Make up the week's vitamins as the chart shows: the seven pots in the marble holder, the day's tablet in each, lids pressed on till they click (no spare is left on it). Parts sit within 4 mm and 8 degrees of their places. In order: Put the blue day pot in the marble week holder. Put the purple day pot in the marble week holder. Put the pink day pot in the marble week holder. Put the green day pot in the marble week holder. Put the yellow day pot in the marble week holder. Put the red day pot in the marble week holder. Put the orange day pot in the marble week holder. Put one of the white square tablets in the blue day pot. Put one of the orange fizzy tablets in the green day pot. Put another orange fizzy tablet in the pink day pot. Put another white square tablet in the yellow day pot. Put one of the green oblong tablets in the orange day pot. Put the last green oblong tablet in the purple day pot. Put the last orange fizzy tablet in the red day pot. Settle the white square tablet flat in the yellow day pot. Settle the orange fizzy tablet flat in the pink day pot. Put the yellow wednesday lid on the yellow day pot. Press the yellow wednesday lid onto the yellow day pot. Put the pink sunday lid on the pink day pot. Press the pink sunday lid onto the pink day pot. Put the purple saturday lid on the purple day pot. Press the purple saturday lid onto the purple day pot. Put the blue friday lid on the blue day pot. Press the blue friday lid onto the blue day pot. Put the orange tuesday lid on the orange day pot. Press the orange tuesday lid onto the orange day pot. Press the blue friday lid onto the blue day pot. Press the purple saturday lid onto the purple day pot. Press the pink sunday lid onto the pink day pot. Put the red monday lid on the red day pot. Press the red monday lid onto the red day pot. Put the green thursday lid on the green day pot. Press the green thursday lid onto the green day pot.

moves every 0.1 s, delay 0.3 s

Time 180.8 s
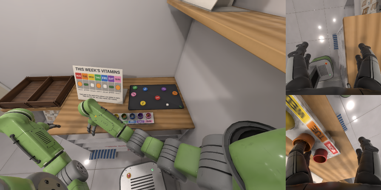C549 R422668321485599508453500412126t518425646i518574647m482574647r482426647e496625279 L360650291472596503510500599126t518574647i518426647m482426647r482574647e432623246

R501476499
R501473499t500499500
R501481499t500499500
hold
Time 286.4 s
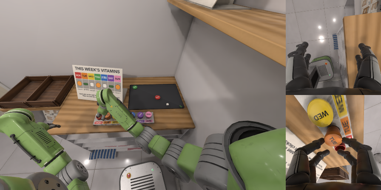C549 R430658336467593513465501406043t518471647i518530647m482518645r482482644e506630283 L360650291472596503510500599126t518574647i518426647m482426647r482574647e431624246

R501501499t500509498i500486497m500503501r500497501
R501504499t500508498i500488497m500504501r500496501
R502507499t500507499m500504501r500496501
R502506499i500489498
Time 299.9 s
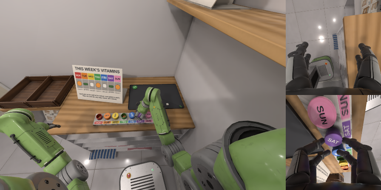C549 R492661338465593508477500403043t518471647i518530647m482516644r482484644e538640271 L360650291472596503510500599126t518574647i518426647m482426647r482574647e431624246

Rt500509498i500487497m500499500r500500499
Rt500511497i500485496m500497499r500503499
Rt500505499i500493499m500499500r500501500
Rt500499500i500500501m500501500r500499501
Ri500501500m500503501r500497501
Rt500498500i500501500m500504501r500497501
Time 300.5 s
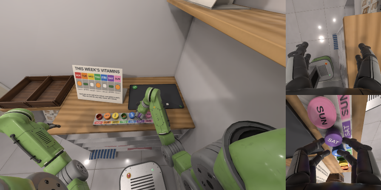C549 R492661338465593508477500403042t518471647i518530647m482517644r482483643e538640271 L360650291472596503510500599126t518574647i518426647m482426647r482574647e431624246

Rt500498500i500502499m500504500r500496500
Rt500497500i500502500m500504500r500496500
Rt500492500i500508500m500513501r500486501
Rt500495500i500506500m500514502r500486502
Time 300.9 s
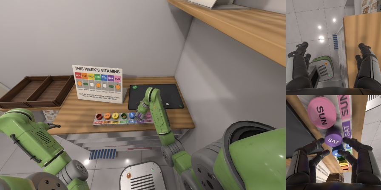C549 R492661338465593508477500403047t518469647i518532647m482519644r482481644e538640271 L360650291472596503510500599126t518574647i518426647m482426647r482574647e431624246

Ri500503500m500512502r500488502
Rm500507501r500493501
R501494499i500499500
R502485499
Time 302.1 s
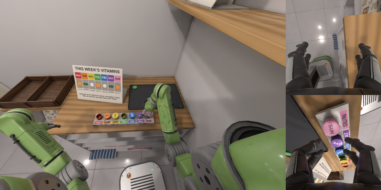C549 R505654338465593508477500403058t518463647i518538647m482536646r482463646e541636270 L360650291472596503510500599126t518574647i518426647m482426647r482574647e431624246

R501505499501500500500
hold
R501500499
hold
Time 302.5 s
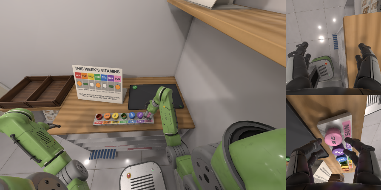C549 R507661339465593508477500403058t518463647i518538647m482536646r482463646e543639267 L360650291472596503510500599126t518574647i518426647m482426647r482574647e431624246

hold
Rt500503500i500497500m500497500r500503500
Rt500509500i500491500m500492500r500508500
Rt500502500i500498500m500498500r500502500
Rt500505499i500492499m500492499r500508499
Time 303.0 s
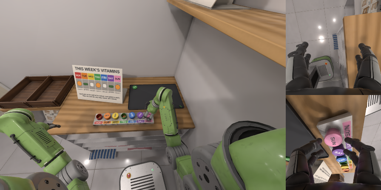C549 R507661339465593509477500403058t518463647i518537647m482536646r482463646e543639267 L360650291472596503510500599126t518574647i518426647m482426647r482574647e431624246

Rt500503500i500497500m500498500r500502500
Rt500505500i500495500m500496500r500505500
Rt501500500i500498499m500500501r500500501
Rt500504499i500491498m500493499r500507499
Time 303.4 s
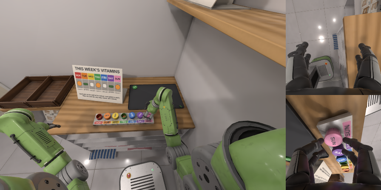C549 R507661339465593509477500403046t518469646i518531647m482530646r482470646e543639267 L360650291472596503510500599126t518574647i518426647m482426647r482574647e431624246

Rt500509498i500485496m500487497r500512497
Rt500513496i500482495m500484495r500516495
Rr500511497
R500497499t500515496i500481495m500492498r500508498
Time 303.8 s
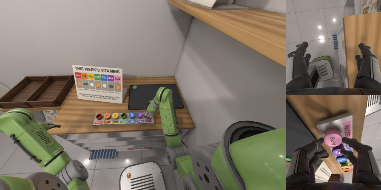C549 R507661339465593509477500403044t518470647i518530646m482526646r482474646e543639267 L360650291472596503510500599126t518574647i518426647m482426647r482574647e431624246

R500495499
R501494499t500514497m500498500
R501493499t500512498i500482496m500501501r500499501
R501494499t500511497i500484496m500503501r500497501
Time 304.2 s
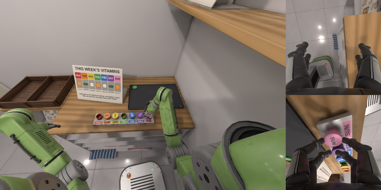C549 R507660339465593509477500403042t518471646i518529646m482511642r482488642e543639267 L360650291472596503510500599126t518574647i518426647m482426647r482574647e431624246

Rt500509498i500486497m500505502r500495502
R501498499t500508498i500489498m500507502r500493502
Rt500507498i500490498m500507502r500493502e500494500
Ri500491498
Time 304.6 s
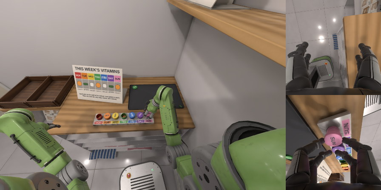C549 R507658339465593509477501403042t518471647i518529646m482512643r482488643e543638268 L360650291472596503510500599126t518574647i518426647m482426647r482574647e431624246

Ri500488497m500501500r500499500
Rt500510498i500484497m500496499r500504499
Rt500513497i500481495m500493498r500508498
Ri501480495m500492498r500508498
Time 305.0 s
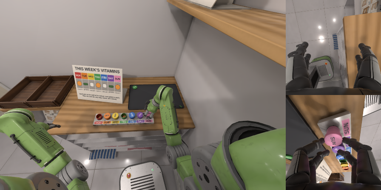C549 R507658339465593509477500403043t518471647i518530647m482519645r482481645e543637268 L360650291472596503510500599126t518574647i518426647m482426647r482574647e431624246

R500502500i501482496m500496499r500504499
R500505499t500510497i501485496m500501500r500498500
R501506499t500508498i501488497m500506501r500494501
R501506499t500506499i501490498m500508502r500492502
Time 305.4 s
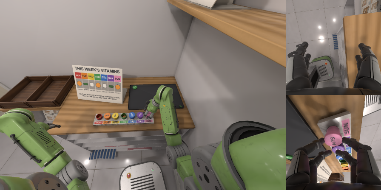C549 R507658339465593509477500403042t518471647i518529647m482512643r482488643e543637268 L360650291472596503510500599126t518574647i518426647m482426647r482574647e431624246

R501504500500500500500i501491498m500507502r500493502
Rt500508498i501488497m500501500r500499500
R501500499t500511497i501485496m500496499r500504499
Rt500512497i501483496m500493498r500507498
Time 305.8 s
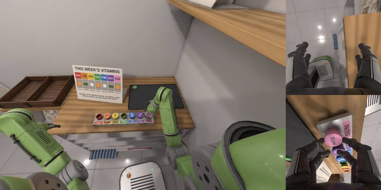C549 R507661339465593509477500403043t518471647i518529647m482518644r482482644e543639267 L360650291472596503510500599126t518574647i518426647m482426647r482574647e431624246

Ri501482495r500506498
Ri501483496m500497499r500503499
Rt500508498i501488497m500501500r500499500
Rt500503499i500496499m500501500
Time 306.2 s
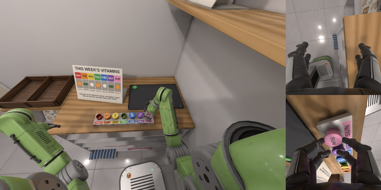C549 R507661339465593508477500403042t518471647i518529647m482516644r482484644e543639267 L360650291472596503510500599126t518574647i518426647m482426647r482574647e431624246

Rt500499500i500501500m500502501
Rt500499500i500501500m500502500r500498500
Rt500498500i500502500m500503500r500497500
Rt500498500i500502500m500504500r500496501
Rt500495500i500505500m500509501r500491501
Rt500493500i500507500m500517503r500483503
Rt500495500i500505500m500516503r500484503
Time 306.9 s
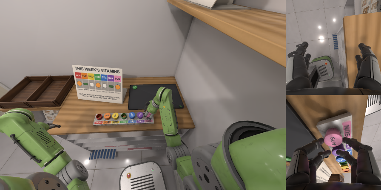C549 R507661339465593508477500403046t518469647i518531647m482515643r482485643e543639267 L360650291472596503510500599126t518574647i518426647m482426647r482574647e431624246

Rt500498500i500502500m500512502r500488502
Rm500507501r500494501
Rt500501500r500497500
R501498499r500498500
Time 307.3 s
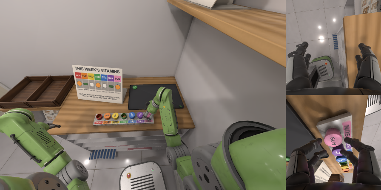C549 R507661339465593508477500403059t518463647i518537647m482530646r482470646e543639267 L360650291472596503510500599126t518574647i518426647m482426647r482574647e431624246

R501489500
R501480504
R502478518500500499500
R504483532
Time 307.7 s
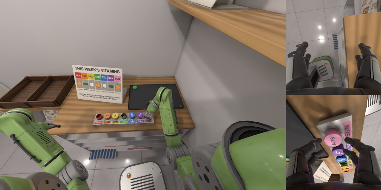C549 R507661339465593508477500403058t518463647i518537647m482536647r482464647e543639267 L360650291472596503510500599126t518574647i518426647m482426647r482574647e431624246

R508490543499500498500
R513496548e499479539 Le500501500
R520499548500500498500
R526499545501500498500
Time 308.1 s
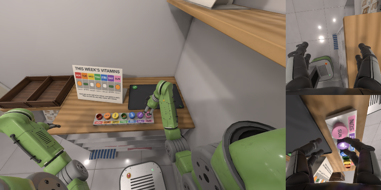C549 R508653346466594508477500403058t518463647i518537647m482537647r482463647e542633276 L360650292472596503510500599126t518574647i518426647m482426647r482574647e431624247

R531500542501501498500
R534502539501501497500
R532509537
R527517534501500498500
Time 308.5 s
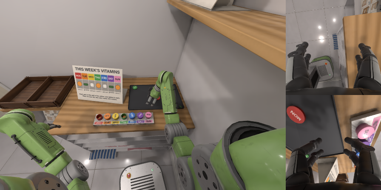C549 R515653366469595506478499402058t518463647i518537647m482537647r482463647e542625292 L360651291472596503510500599126t518574647i518426647m482426647r482574647e431625246

R519519528501500498500
R512517521501501498500
R507510511
R503504503
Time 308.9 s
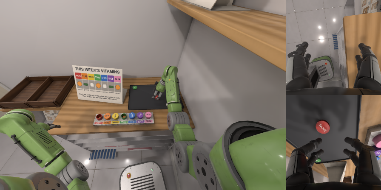C549 R528657382471596505478499402058t518463647i518537647m482537647r482463647e546620305 L360650291472596503510500599126t518574647i518426647m482426647r482574647e431625246

R501501500
hold
hold
hold
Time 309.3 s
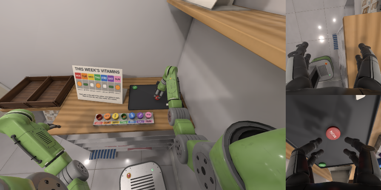C549 R531662387473596506477499403058t518463647i518537647m482537647r482463647e547619308 L360650291472596503510500599126t518574647i518426647m482426647r482574647e431625245

R499508499
R498516499
R498520499
R498518499
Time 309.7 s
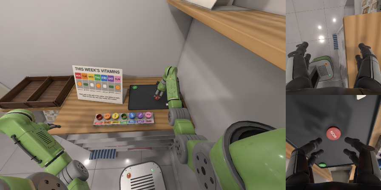C549 R531662388473596506477500403058t518463647i518537647m482537647r482463647e547619309 L360650291472596503510500599126t518574647i518426647m482426647r482574647e431625246

R499513499
R500506499
R500502499
hold
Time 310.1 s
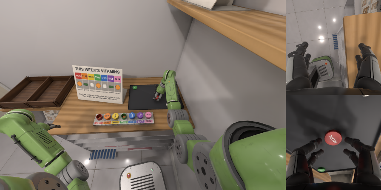C549 R530670388473596506477500403058t518463647i518537647m482537647r482463647e547622308 L360650291472596503510500599126t518574647i518426647m482426647r482574647e431625246

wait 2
Rt500506500i500494500m500494500r500506500
Rt500511500i500489500m500489500r500511500
Rt500503499i500495499m500495499r500505499
Rt500507498i500487498m500489497r500511498
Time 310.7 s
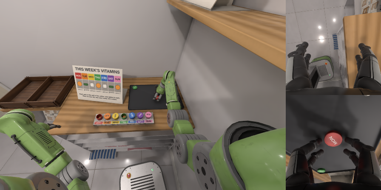C549 R530671388473596506477500403058t518463647i518537647m482537647r482463647e547622308 L360650291472596503510500599126t518574647i518426647m482426647r482574647e431625246

Rt500512497i500481496m500484496r500516496
Ri500481496m500484496r500516496
R501498499t500513497i500482496m500489497r500511497
R501495499i500481496m500494499
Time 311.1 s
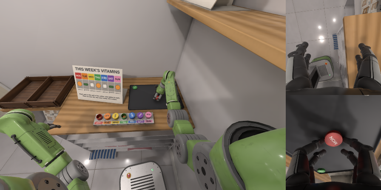C549 R530671388473596506477500403046t518470646i518532646m482528646r482472646e547622308 L360650291472596503510500599126t518574647i518426647m482426647r482574647e431625246

R500488499t500511498i500484497m500500501r500500501
R500482499t500507499i500490499m500507503r500493503
R500476499t500505499i500492499m500509503r500491503
R500472498i500492499m500508502r500492502
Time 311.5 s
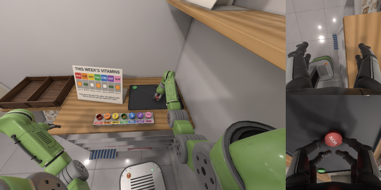C549 R530671388473596506477500403042t518472646i518530646m482512642r482487642e547622308 L360650291472596503510500599126t518574647i518426647m482426647r482574647e431625246

R494470496t500505499i500492499m500505501
R484473492t500506499i500491498m500501500r500499500
R472481486t500508498i500488497m500497499r500503499
R461490481t500509497i500486496m500494498r500506498
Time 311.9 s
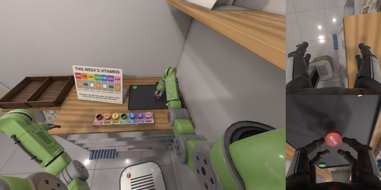C549 R530661388473596507477500403043t518471647i518530647m482520645r482480645e547619308 L360650291472596503510500599126t518574647i518426647m482426647r482574647e431625246

R454497478t500511497i500484496m500493498r500507498
R451499476t500509498i500486497m500497499r500503499
R451500476t500508499i500488498m500501501r500499501
R451499476t500506499i500491499m500505502r500495502
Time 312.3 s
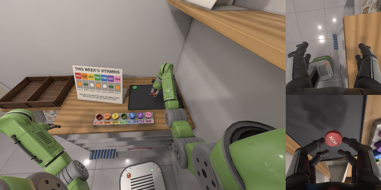C549 R519653383473596507477500403043t518471647i518530647m482519644r482481644e542619306 L360650291472596503510500599126t518574647i518426647m482426647r482574647e431625246

R451499477m500505502r500495502
R451499477t500506499i500492498m500504501r500496501
R451500476t500505499m500503500r500497500
R451499476i500492498r500498500
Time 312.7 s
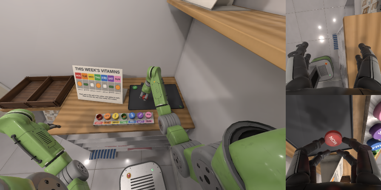C549 R498653373474596507477500403043t518471647i518530647m482517644r482483644e533622300 L360650291472596503510500599126t518574647i518426647m482426647r482574647e431625246

R451499476
R451499477t500506498i500491498m500499500r500501500
R452500476t500507498
R451499476t500508498i500489497m500497499r500503499
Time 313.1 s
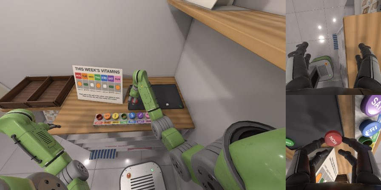C549 R477654364474596506477500403043t518471647i518530647m482521645r482478645e524624296 L360650291472596503510500599126t518574647i518426647m482426647r482574647e431625246

R452499476t500509498i500487497m500496499r500504499
R452498477t500510497i500485496m500494498r500506498
R452499477t500512497i500484496m500494498r500506498
R451499476t500513497i500482495m500494498r500506498
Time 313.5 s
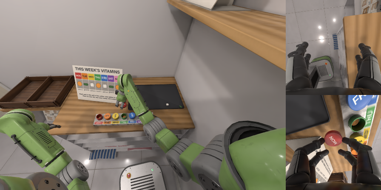C549 R456654354474596506477500403043t518471647i518530647m482520645r482479645e515624293 L360650291472596503510500599126t518574647i518426647m482426647r482574647e431625246

R452500477
R455501478t500511497m500499500r500501500
R461503480t500510498i500484496m500502501r500498501
R469506484t500509498i500486497m500504502r500496502
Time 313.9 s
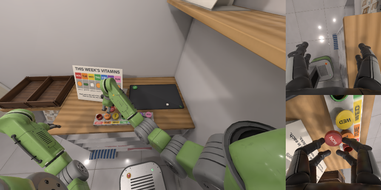C549 R435654345474596506477500403042t518472646i518530647m482514643r482486643e504620291 L360650291472596503510500599126t518574647i518426647m482426647r482574647e431625246

R480507489t500508498i500488497m500505501r500495501
R490504494t500507498i500489498m500505501r500495501
R497501498t500506499i500491498m500505501r500495501
Rt500505499i500493499m500505502r500495502
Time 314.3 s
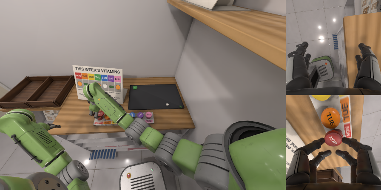C549 R418655337474596506477500403043t518471647i518530647m482514643r482486643e494616289 L360651291472596503510500599126t518574647i518426647m482426647r482574647e432625246

R501500499t500506499i500492499m500503501r500497501
Ri500491498m500501500r500499500
Rr500501500
Rm500499500
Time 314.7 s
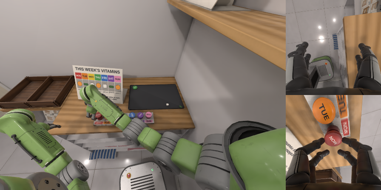C549 R415657335473596506477500403043t518471647i518530647m482520645r482480645e493615288 L360650291472596503510500599126t518574647i518426647m482426647r482574647e432625246

Rr500501500
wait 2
R502503499
R503507499500499500500
R503510499
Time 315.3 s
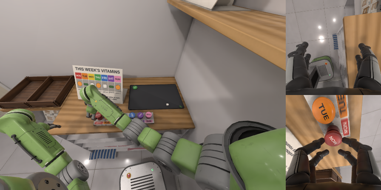C549 R414657335473596506477500403043t518471647i518530647m482520645r482480645e493616288 L360650291472596503510500599126t518574647i518426647m482426647r482574647e432625246

R502509500
R500507500
R499504500
R499503499
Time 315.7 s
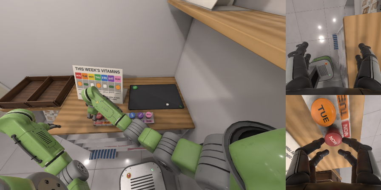C549 R415660335473596506478500402043t518471647i518530647m482520645r482480645e493617288 L360651291472596503510500599126t518574647i518426647m482426647r482574647e432625246

Rt500507498
Rt500508498i500490498m500498499r500502499
Rt500510498i500488498m500496499r500504499
Rt500511497i500485496m500494498r500506498
